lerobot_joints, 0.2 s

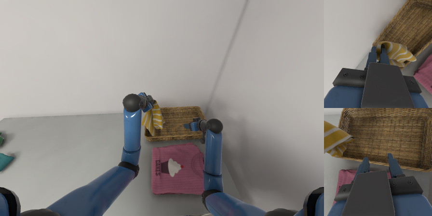R joints 6 13 122 22 -95 -16, 585 -187 1021, 63 31 -72, 37 -93 -7, 52. L joints -15 32 124 1 -104 -48, 625 71 1188, 77 -21 -60, -61 -53 -59, 13. Torso joints 668. Base. Head 0 42. Camera 114 0 1601, 74 0 -67, 0 -100 0
{"right_j1.pos": 6.2, "right_j2.pos": 12.5, "right_j3.pos": 121.8, "right_j4.pos": 21.9, "right_j5.pos": -94.6, "right_j6.pos": -16.4, "right_grip.pos": 55, "left_j1.pos": -14.6, "left_j2.pos": 32.5, "left_j3.pos": 124.2, "left_j4.pos": 0.7, "left_j5.pos": -103.7, "left_j6.pos": -47.8, "left_grip.pos": 13, "t1.pos": 667.9, "forward.pos": 0.0, "left.pos": 0.0, "turn_left.pos": 0.0, "pan.pos": 0.0, "tilt.pos": 42.0}

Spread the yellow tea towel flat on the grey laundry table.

{"right_j1.pos": 8.7, "right_j2.pos": 9.6, "right_j3.pos": 125.2, "right_j4.pos": 26.9, "right_j5.pos": -93.6, "right_j6.pos": -19.7, "right_grip.pos": 55, "left_j1.pos": -13.1, "left_j2.pos": 33.4, "left_j3.pos": 127.8, "left_j4.pos": 3.9, "left_j5.pos": -105.0, "left_j6.pos": -41.8, "left_grip.pos": 7, "t1.pos": 667.9, "forward.pos": 0.0, "left.pos": -0.1, "turn_left.pos": 0.0, "pan.pos": 0.0, "tilt.pos": 42.2}
